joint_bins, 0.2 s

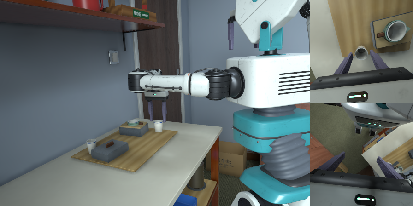R joints 157 15 -105 78 -27 108 -115, 300 -52 1255, 0 0 -100, 0 100 0, 128. L joints 95 55 -94 86 93 -89 -9, 512 345 880, 0 0 -100, 64 76 0, 69. Torso joints 302. Base. Camera -635 627 1246, 95 -22 -22, -24 -97 -7

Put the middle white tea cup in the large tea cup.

128 128 128 128 128 128 128 255 128 128 128 128 128 128 128 86 128 128 128 128
